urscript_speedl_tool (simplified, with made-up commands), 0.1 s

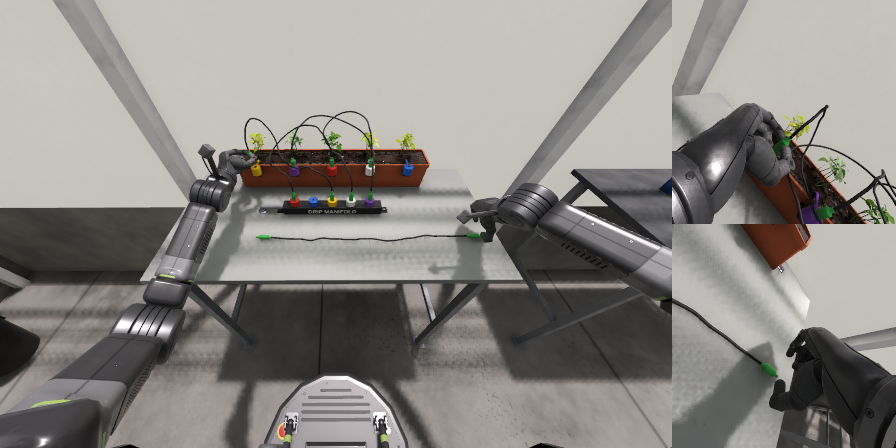R 413 496 416, 28 96 -1, 4 0 100, 25, tips 17 19 106, 17 74 107, 6 44 74, -10 40 66, -21 39 60. L -261 383 627, 63 18 76, 77 0 -64, 2, tips 18 -34 106, 19 -57 107, 6 -45 62, -10 -43 56, -22 -42 51. Base. Head 0 45. Camera 533, 0 75 66, 100 0 0

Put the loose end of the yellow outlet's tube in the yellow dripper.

right: speedl(in_tool([0.000, 0.000, 0.000, 0.00, 0.00, 0.00]), a=5)
right: rq_move(186)
right: set_thumb([0.000, 0.000, 0.000])
right: set_index([0.000, 0.000, 0.000])
right: set_middle([0.000, 0.000, 0.000])
right: set_ring([0.000, 0.000, 0.000])
right: set_little([0.000, 0.000, 0.000])
left: speedl(in_tool([-0.038, 0.008, 0.015, 0.00, 0.00, 0.00]), a=5)
left: rq_move(255)
left: set_thumb([0.000, 0.000, 0.000])
left: set_index([0.000, 0.000, 0.000])
left: set_middle([0.000, 0.000, 0.000])
left: set_ring([0.000, 0.000, 0.000])
left: set_little([0.000, 0.000, 0.000])
set_base([0.000, 0.000, 0.00])
set_head([0.00, 0.00])
